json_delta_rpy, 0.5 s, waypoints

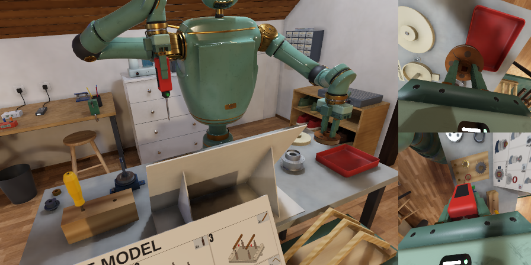R 283 -331 377, 1 0 -100, 100 0 1, 42. L 490 233 116, -1 -1 -100, 100 1 -1, 29. Base. Camera 1035 -496 516, -85 31 -43, 38 92 -6

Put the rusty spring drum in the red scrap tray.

{"right": {"position": {"x": -0.3, "y": 0.0, "z": 0.9}, "grip": 0.29}, "left": {"position": {"x": 46.1, "y": 36.6, "z": -30.0}, "rotation": {"roll": 0.3, "pitch": -0.6, "yaw": 0.1}, "grip": 0.17}, "base": {"forward": -0.1, "left": 0.0, "turn_left": 0.0}}
